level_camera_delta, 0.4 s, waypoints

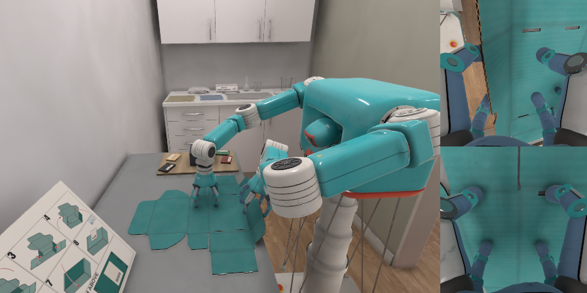R -64 559 770, 0 100 0, 75 0 -66, 90, tips 0 -52 123, 53 0 123, 0 51 123, -51 0 123. L 102 512 654, -29 96 -3, -62 -21 -76, 72, tips 0 42 123, 44 0 123, 0 -44 123, -42 0 123. Base. Camera 1374, -1 40 92, 100 1 0

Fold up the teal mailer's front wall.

R501519500500500500496t500499500i487500501m500496501r488500499 L447491496503500476484t500500500i495500500m500506500r500500500 B500500500
